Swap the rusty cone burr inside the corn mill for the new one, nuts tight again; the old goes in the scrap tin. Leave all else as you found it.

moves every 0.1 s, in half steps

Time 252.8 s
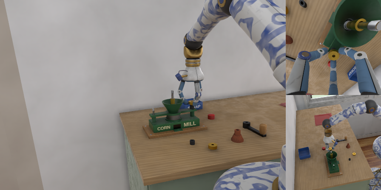C513 R547561471497600500479499598034t500475646i521513647m478512647e561473394

hold
Rt500502500i497498500m503498500
R501500498500504500500t500505500i495497500m505497500
Rm505497500
R500500500500504500500t500505500i499499499m505497499
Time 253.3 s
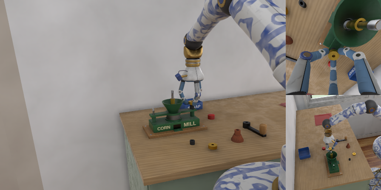C513 R547561471497600500480499598027t500479646i519511647m481511647e561473394

Rt500505500i500500499m501499499
R500500500498512499500t500502499i495497498m505497498
R500500500497552501500t500507497i488493495m511494495
R500502500496594500500t500508495i485492493m514492493
R500500500496616498500t500509496i486493494
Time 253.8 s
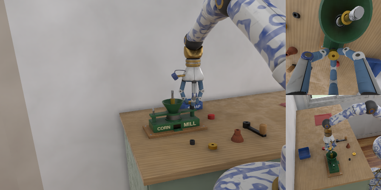C513 R547561471496600500517501599024t500480646i518510646m484510647e559474394

R498500499495620497500t500511495i484493493m514491493
R498500499496622500500t500512495i483492492m515490492
R500500500496622500500t500513494m516489491
R500500500496622498500i484491492
R500500500495620497500
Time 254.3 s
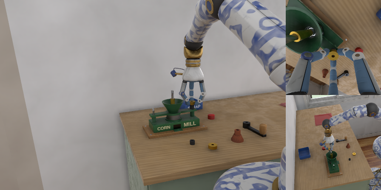C513 R547561471497600500596503529023t500480646i517510646m483510647e552475393

R500500500494620499500
R500500500496622500500
R500500500496622498500
R500500500495620497500e468516498
R500502500494620499500
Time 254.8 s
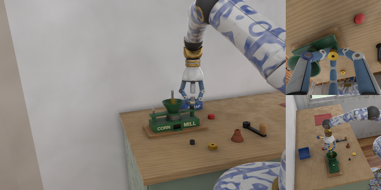C513 R547561470497600500569502428023t500480646i516510646m483509647e545478392

R500502500496614500500
R502500501497572501500
R502500501498528499500
hold
hold
